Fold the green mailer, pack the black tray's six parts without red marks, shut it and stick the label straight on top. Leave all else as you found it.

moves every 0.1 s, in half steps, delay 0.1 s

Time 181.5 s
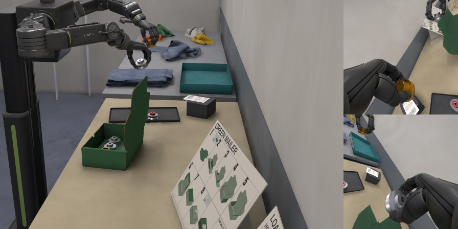C521 R471611675525595518576469557042t511513604i518568605m503567606r489560603l477561592e389577601 L476612770522595479430531565022t514478604i519445605m503442606r490450601l477447592e402573853

hold
hold
Lt500475491i498513496m501513495 B497494498
B492484495
B487473492
Rt504529492 B482463489
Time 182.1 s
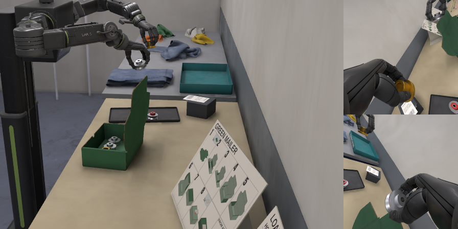C521 R467611669525595517577470556042t511513604i518568605m503567606r489560603l477561592e383577594 L473612764522595478431531566022t513478604i518445605m503442606r490450601l477447592e400573846

B477455487
B474449485
B472445483
B471443483
B471443483
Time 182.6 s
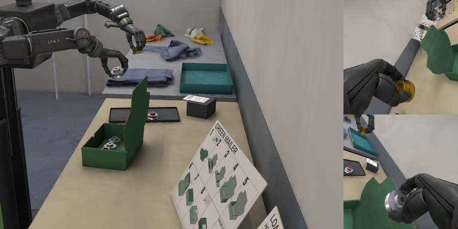C521 R447611635526595517580469552042t513513604i518568605m503567606r489560603l477561592e360577566 L458611729521595477435531570022t513478604i518445605m503442606r490450601l477447592e391573817

B473447484
B476452485
B480460488
B484469491
B490479494
